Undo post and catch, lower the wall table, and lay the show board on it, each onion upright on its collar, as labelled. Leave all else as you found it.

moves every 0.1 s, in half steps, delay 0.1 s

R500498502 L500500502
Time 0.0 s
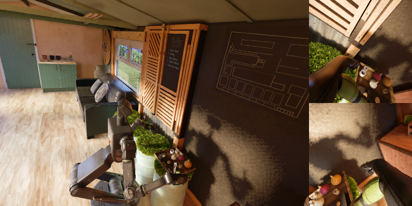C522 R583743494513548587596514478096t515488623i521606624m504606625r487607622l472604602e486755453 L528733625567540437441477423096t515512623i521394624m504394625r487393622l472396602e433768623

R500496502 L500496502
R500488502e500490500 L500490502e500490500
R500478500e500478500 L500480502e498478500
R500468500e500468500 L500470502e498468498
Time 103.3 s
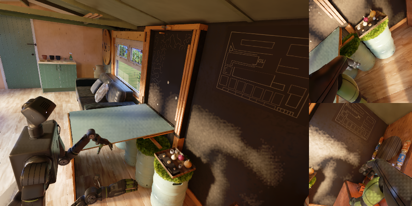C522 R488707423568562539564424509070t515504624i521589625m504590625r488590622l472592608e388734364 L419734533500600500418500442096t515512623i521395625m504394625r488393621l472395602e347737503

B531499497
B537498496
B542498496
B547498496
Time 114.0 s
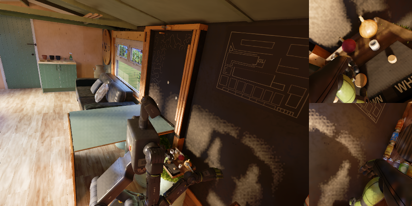C522 R630708460571562532565424502070t515504624i521589625m504590625r488590622l472592608e523734411 L571789576501600500413501451024t517481606i517426608m506456574r490460566l479461559e472738556

Li501505500
Li500505500
Lt500503500i501505500
L500502500t500498499i500504499
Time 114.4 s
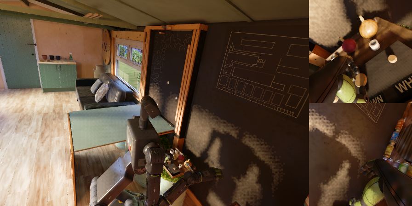C522 R630708460571562532565424502070t515504624i521589625m504590625r488590622l472592608e523734411 L571790576501600500413501450020t517480606i517432608m506456574r490460566l479461559e472738556

Lt501492497i502508496m500500497r500500497l500500498
L500502500t501484496i502512494l501500497
Lm500500497
Lt501484495i502515493m500500497r500500497l501499497
Lm500500497
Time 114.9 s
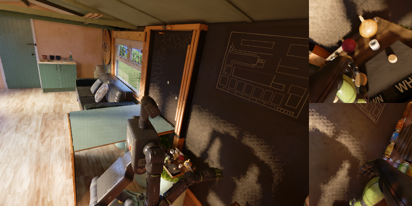C522 R630708460571562532565424502070t515504624i521589625m504590625r488590622l472592608e523734411 L571790576500600500413500451017t517477606i517432607m506456571r491460563l479461557e472738556

Li503516493m500500497r500500497l500500498
Lm500500497r499500497l500500498
hold
Lm500500497r500499497l500499498
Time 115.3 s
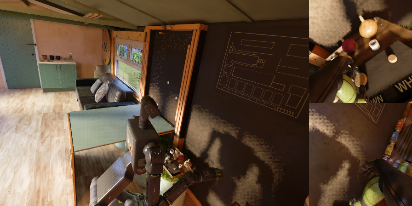C522 R630708460571562532565424502070t515504624i521589625m504590625r488590622l472592608e523734411 L571790575500600500413500451017t517477607i517432607m506456567r490460559l479460554e472738556

hold
hold
L502498502m500499498r499499499l500499499
L502490502
L502478502t501487495i502514494r499499499l500499499
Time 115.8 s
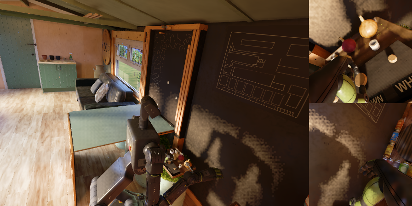C522 R630708460571562532565424502070t515504624i521589625m504590625r488590622l472592608e523734411 L570789576500600500413500451018t517477607i517432608m506455563r490458557l478459552e472738556

L500464502t501489496i502512495r500499499
L497450506500498500500t501487495i503514494
L496438511500496500500t501489495i502512495r500499499
L493424519500494500500t501487494i502513494
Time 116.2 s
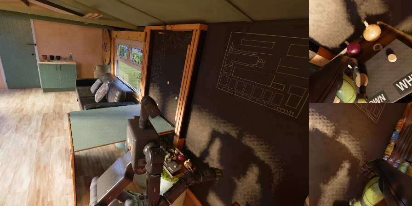C522 R630708460571562532565424502070t515504624i521589625m504590625r488590622l472592608e523734411 L570779577501600500414501449018t517477608i518433608m506455563r490457556l478458551e472737557

L487418526500490500500t501485493i502515493
L484420532500488500500
L481426539500484500500
L475436549500478502500i503516492
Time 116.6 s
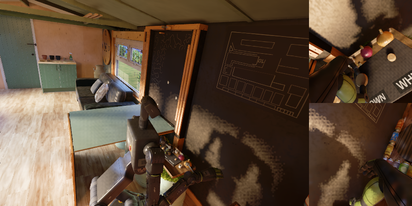C522 R630708460571562532565424503070t515504624i521589625m504590625r488590622l472592608e523734411 L567762584501600500419501442017t517477608i517433608m506455563r490457556l478458551e473737561

L472444556500472502500
L469452564500468500500
L466458569500466500500
L463462573500464502500
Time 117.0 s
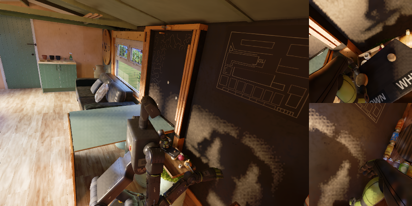C522 R630708460571562532565424503070t515504624i521589625m504590625r488590622l472592608e523734411 L560752597501600500435501424017t517477608i517433608m506455563r490457556l478458551e475736563

L463466575500464502500e512494524
L462472579500464502500
L460480580500464500500
L457486584502464500500
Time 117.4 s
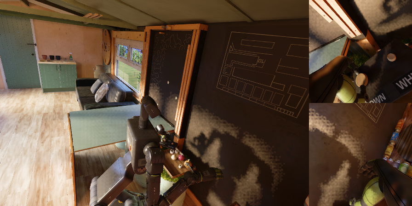C522 R630708460571562532565424503070t515504624i521589625m504590625r488590622l472592608e523734411 L551746614501600500458500409017t517477608i517433608m506455563r490457556l478458551e477735568

L457492586502464502500
L457496588500464502500
L454498590500464500500
L454498590502464500500e506486534
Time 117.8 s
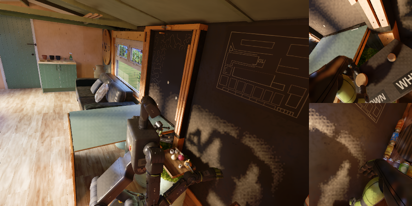C522 R630708460571562532565424503070t515504624i521589625m504590625r488590622l472592608e523734411 L541745634501600499484500401017t517477608i517433608m506455563r490457556l478458551e479733573

L454498590502464502500
L454496590502464502500
L457496588502466500500
L457496588500466500500
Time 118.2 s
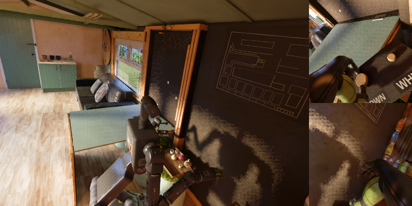C522 R630708460571562532565424503070t515504624i521589625m504590625r488590622l472592608e523734411 L531745653500600500512500401017t517477608i517433608m506455563r490457556l478458551e482730580

L457496588500464500500
L457496588502464500500
L457498586502466500500
L460502578502470500500
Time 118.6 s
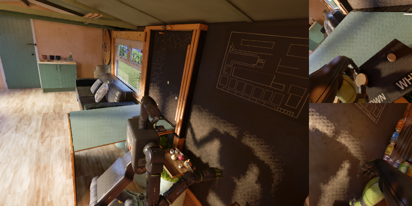C522 R630708461571562532565424503070t515504624i521589625m504590625r488590622l472592608e523734411 L521746673501600499538499407017t517477608i517433608m506455563r490457556l478458551e488723590

L466508567502476502500e511466540
L475516549502486502500
L484522532502494500500
L491520517
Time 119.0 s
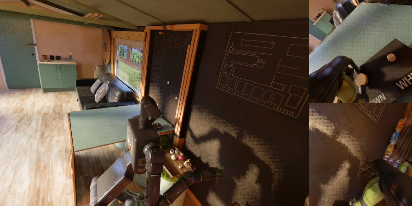C522 R630708461571562532565424503070t515504624i521589625m504590625r488590622l472592608e523734411 L515750685500600499549499413017t517477608i517433608m506455563r490457556l478458551e490718597

L494510509
L497504504
hold
hold
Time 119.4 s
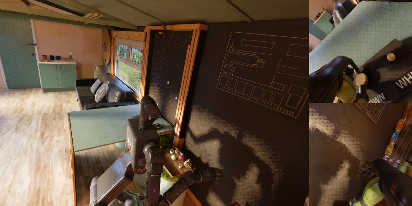C522 R630708460571562532565424503070t515504624i521589625m504590625r488590622l472592608e523734411 L514752686500600500549499413017t517476607i517432609m506455563r490457556l478458551e490717597

hold
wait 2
L500500498
L500502498
L500504498
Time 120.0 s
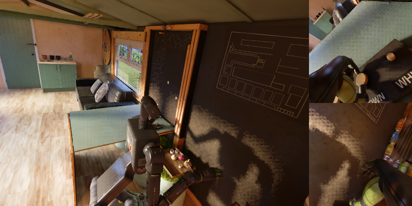C522 R630708460571562532565424503070t515504624i521589625m504590625r488590622l472592608e523734411 L514752686500600500549500413017t517476606i517432609m506455563r490457556l478458551e490717597

L500508498
L500496498
Lt499486495
hold
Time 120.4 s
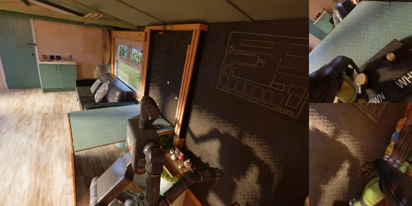C522 R630708460571562532565424503070t515504624i521589625m504590625r488590622l472592608e523734411 L515752686500600500549499413017t517476607i517432609m506455563r490457556l478458551e490717597

hold
hold
hold
L500498498t500487496i503516492
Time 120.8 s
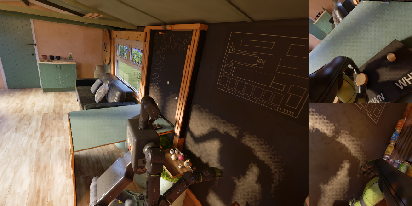C522 R630708461571562532565424503070t515504624i521589625m504590625r488590622l472592608e523734411 L515752686500600500549499413017t517476607i517432609m506455563r490457556l478458551e490717597

Lt500494498i501508497
Lt500501500i500499500
Lt500503500i500497500
Lt499505500i499495500
Lt499508500i499491499m500501504r500501502l500501501
Lt500504500i499494499m500500506r500502506l501502505
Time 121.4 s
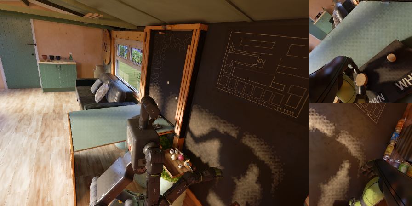C522 R630708461571562532565424503070t515504624i521589625m504590625r488590622l472592608e523734411 L515752686500600500549500413023t516480607i516428609m506455563r490457556l478458551e490717597

Li500497499m500500506r500501504l500501503
Lt500499500m500500506r500502504l501501506
L500490498i500501500m500501505r500501505
L500482498m500501504l501501504
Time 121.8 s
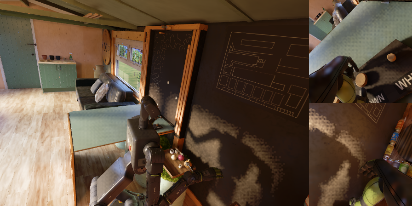C522 R630708461571562532565424503070t515504624i521589625m504590625r488590622l472592608e523734411 L515752686500600500549500413028t516483607i516423608m506456571r490460561l478460556e490717597

L503466494r500499503
L506454489m500500501r500500502
L509448481
L512448476r500500501
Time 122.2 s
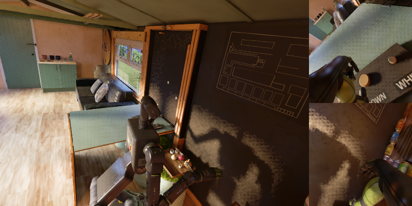C522 R630708461571562532565424503070t515504624i521589625m504590625r488590622l472592608e523734411 L515745685500600500549500413026t516482607i516424608m506457574r490460566l479461559e490717597

L512456478
L509470483
L504484490
hold
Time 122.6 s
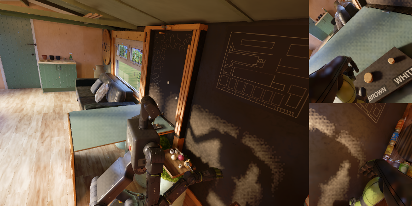C522 R630708460571562532565424503070t515504624i521589625m504590625r488590622l472592608e523734411 L518737681500600500549500413026t516482607i516424608m506457574r490460566l479461559e491717597

hold
L500498498
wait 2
L503496496
hold
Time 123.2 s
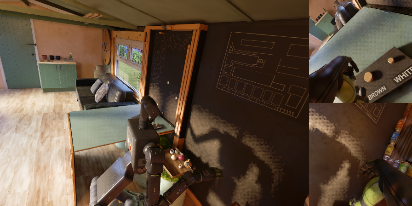C522 R630708461571562532565424503070t515504624i521589625m504590625r488590622l472592608e523734411 L518737680500600500549500413026t516482607i516424608m506457574r490460566l479461559e491717597

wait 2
L498496498t501501502i500498503m500500502
Lt502506510i501491512m499498516
Lt502516516i502480516m498484537
Lt498525513i504478512m499453546
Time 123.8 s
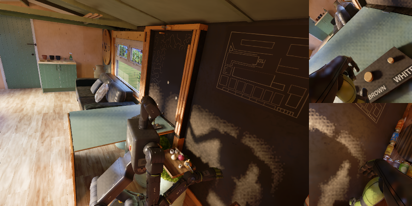C522 R630708460571562532565424503070t515504624i521589625m504590625r488590622l472592608e523734411 L518737680500600500549500413049t518493620i517408623m505450602r490460566l479461559e491717597

Lt500523506i505484505m501441533
Lt498514500i506494501m502459513
Li504496499m502477501
Lt498502500i502497499
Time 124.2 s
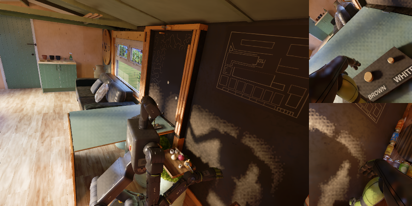C522 R630708461571562532565424503070t515504624i521589625m504590625r488590622l472592608e523734411 L518737680500600500549500413096t516511623i523397625m506399625r490460566l479461559e491717597

Lm500495500
hold
hold
L517496485502500498500t500498501i500503501m500503500
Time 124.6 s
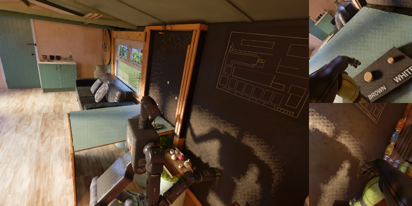C522 R630708461571562532565424503070t515504624i521589625m504590625r488590622l472592608e523734411 L518737680500600500549500413096t515512623i524394624m506394625r490460566l479461559e491717597

L536494470503502496500t500489501i500516501m500512500
L560492447505504493500t500488501m500512500
L581490431506504489500t501487501i500512500m500512500
L593492421506506489500i500511500m500512500
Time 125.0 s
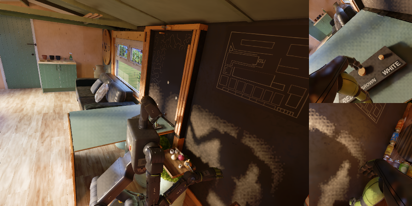C522 R630708460571562532565424503070t515504624i521589625m504590625r488590622l472592608e523734411 L530736670505600503547500412077t515500626i523410625m506406625r490460566l479461559e496721591

L597494419506506489500i500506500m500512500e533522459
L595504419506506489500t500498498i500505500m500505500
L593510421508506489500t499492499i500502500m500504500
L593522421506506489500t500499500i500503500
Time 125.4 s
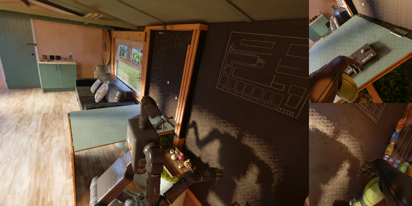C522 R630708460571562532565424503070t515504624i521589625m504590625r488590622l472592608e523734411 L552736653513599509543502410061t515494625i523417625m506416625r490460566l479461559e504726581

L590534424506506489500t500490500i500508500m500508499r500500498l500500499
L583546429506506489500t500497500i500501500m500501500r500500499l500500501
L579554432506506489500t500486499i500505500m500505499r500500498l500500499e509512461
L571562439504504490500t499500500i500496500m500497501r500500501l500500501e497508481
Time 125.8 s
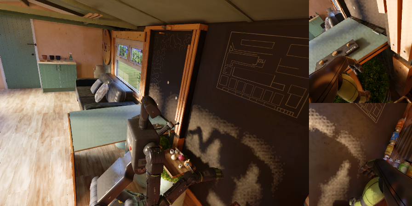C522 R630708460571562532565424503070t515504624i521589625m504590625r488590622l472592608e523734411 L571746638521597513539504408049t515486624i523422625m506421625r490460565l479461559e509729570

L562568446504504490500t500502500i500497500e493504495
L555572451503504492500e494502501
L548574456503504492500m500499500e500500498
L546572459503504492500e509500497
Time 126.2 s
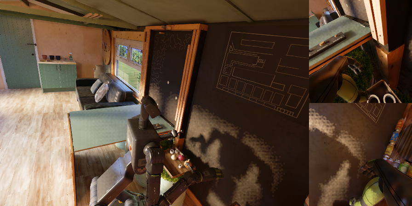C522 R630708460571562532565424503070t515504624i521589625m504590625r488590622l472592608e523734411 L584762627526595516537505407053t515487624i523419625m506419626r490460566l479461560e508730569

L543566463503504494500e513496498
L531548473501502496500e513494504
L519528483501502496500e509492510
L507512493e503496509
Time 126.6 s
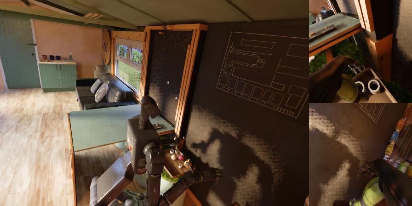C522 R630708460571562532565424503070t515504624i521589625m504590625r488590622l472592608e523734411 L592773621530594517536505407053t515488624i523419625m506419626r490460566l479461560e511729570

L500502498
hold
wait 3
L498498502
hold
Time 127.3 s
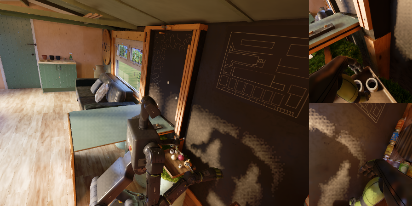C522 R630708460571562532565424503070t515504624i521589625m504590625r488590622l472592608e523734411 L592774621530594517536505407053t515488624i523419625m506419626r490460566l479461560e511729570

hold
L498498500
hold
L500500500
L506510503
L515520505
